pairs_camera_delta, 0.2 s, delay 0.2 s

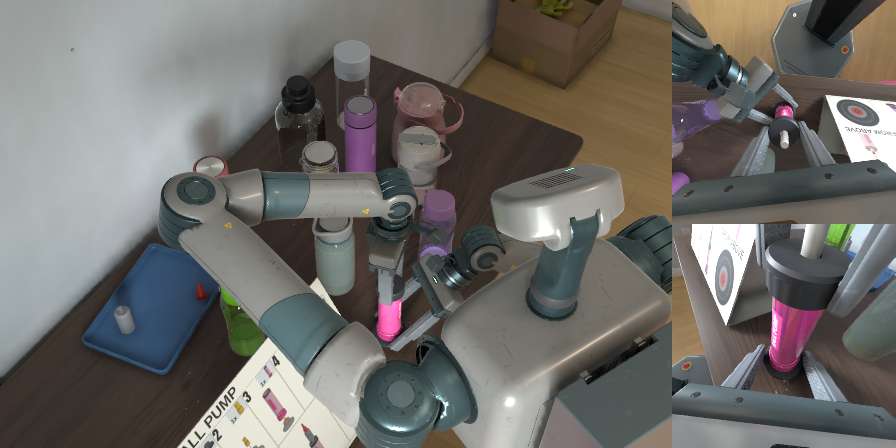R 109 213 1756, -66 64 38, -33 -71 62, 70. L 104 118 1644, 3 65 76, -33 73 -61, 53. Base. Camera 2245, -3 -65 -76

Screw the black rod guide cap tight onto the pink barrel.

R: position x=+1 y=+1 z=+1 rotation rx=+0.3 ry=+0.2 rz=-0.3 grip=-10 | L: position x=-1 y=-1 z=+0 rotation rx=+1.7 ry=+40.1 rz=+47.0 grip=-10
